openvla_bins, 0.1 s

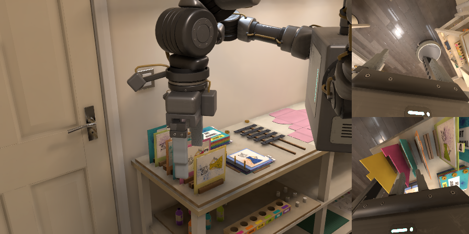R 54 39 1348, 5 94 35, -43 -30 85, 28. L 25 64 604, 4 93 35, 25 -35 90, 110. Base. Camera 1521, -4 -93 -35

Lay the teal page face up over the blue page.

123 131 128 128 119 126 64 128 128 128 128 128 128 255 128 128 128
